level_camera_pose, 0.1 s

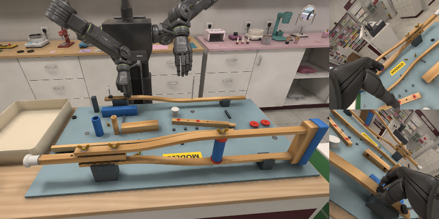R -191 446 810, 2 100 -2, 7 -2 -100, 14, tips 13 25 104, 21 53 106, 5 52 105, -9 36 47, -18 35 43. L 50 261 676, 0 100 0, -7 0 100, 81, tips 13 10 103, 18 -89 104, 3 -90 105, -11 -90 102, -24 -88 86. Base. Camera 551, -1 55 83, 100 1 0
R452612452502600498507498400014t500500500i500500500m500500500r500500500l500500500 L513565419500600500493500600081t500500500i500500500m500500500r500500500l500500500 B500500500

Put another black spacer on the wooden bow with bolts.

R452612452502600498507498400012t499500500i500499500m500500501 L512565419500600500493500600081
